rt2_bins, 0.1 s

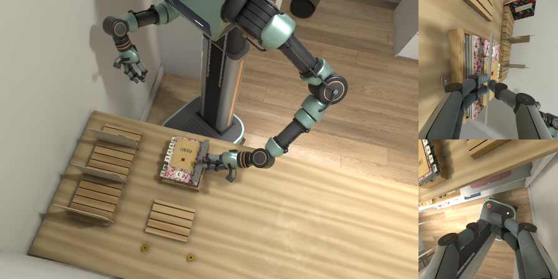R 276 -123 124, 2 41 -91, 34 -86 -38, 7, tips 0 -12 145, 12 13 147, -12 12 147. L 339 319 94, 52 -70 -49, 25 -43 87, 0, tips 0 8 144, 12 -6 146, -12 -6 146. Base. Camera 680 604 1245, -33 -27 -90, -70 71 5

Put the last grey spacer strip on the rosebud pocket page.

0 128 128 128 128 128 128 240 128 128 128 128 128 128 128 128 128 128 128 127 128 128 128 255 128 128 128 128 128 128 128 128 128 128 128 128
